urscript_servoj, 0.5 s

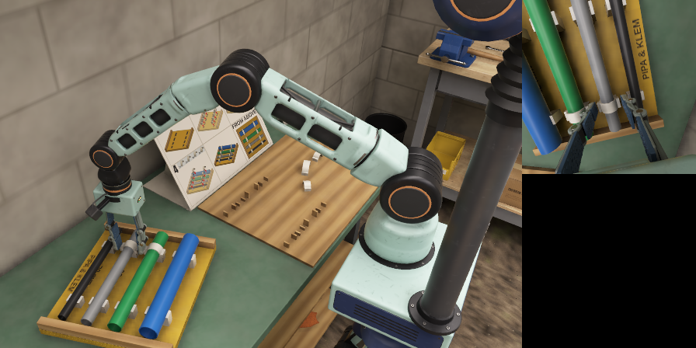R joints -13 59 4 72 -4 49 90, 624 158 58, 0 0 -100, 95 31 0, 52. Torso joints 431. Base. Camera -70 749 943, 38 -69 -61, -87 -50 2
servoj([-0.2255, 1.0333, 0.0615, 1.2488, -0.0743, 0.8623, 1.5641])
rq_move(160)
set_torso([0.431])
set_base([0.000, 0.000, 0.0000])

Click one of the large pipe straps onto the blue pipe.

servoj([-0.2201, 0.9829, 0.0613, 1.2757, -0.0704, 0.8839, 1.5575])
rq_move(163)
